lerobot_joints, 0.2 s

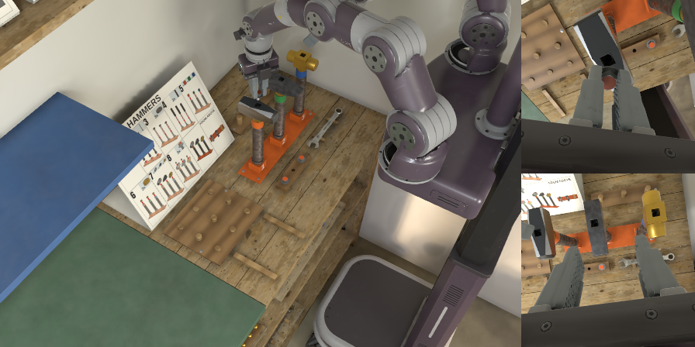R joints -14 14 18 128 -147 13 -21, 449 -122 448, 53 0 -85, 0 -100 0, 54. L joints -18 40 45 47 0 49 163, 526 37 335, 0 0 -100, -57 -82 0, 15. Torso joints 946. Base. Camera -85 1026 1452, 32 -53 -79, -85 -53 1
{"right_j1.pos": -14.0, "right_j2.pos": 13.8, "right_j3.pos": 18.0, "right_j4.pos": 128.1, "right_j5.pos": -146.8, "right_j6.pos": 13.5, "right_j7.pos": -20.8, "right_grip.pos": 57, "left_j1.pos": -18.1, "left_j2.pos": 39.6, "left_j3.pos": 45.1, "left_j4.pos": 46.7, "left_j5.pos": 0.1, "left_j6.pos": 48.6, "left_j7.pos": 163.0, "left_grip.pos": 16, "t1.pos": 946.4, "forward.pos": 0.0, "left.pos": 0.0, "turn_left.pos": 0.0}

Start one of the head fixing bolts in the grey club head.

{"right_j1.pos": -14.0, "right_j2.pos": 13.8, "right_j3.pos": 18.0, "right_j4.pos": 128.1, "right_j5.pos": -146.8, "right_j6.pos": 13.5, "right_j7.pos": -20.8, "right_grip.pos": 57, "left_j1.pos": -18.1, "left_j2.pos": 41.9, "left_j3.pos": 45.1, "left_j4.pos": 45.6, "left_j5.pos": 0.1, "left_j6.pos": 47.3, "left_j7.pos": 163.0, "left_grip.pos": 12, "t1.pos": 946.4, "forward.pos": 0.1, "left.pos": -0.1, "turn_left.pos": 0.0}
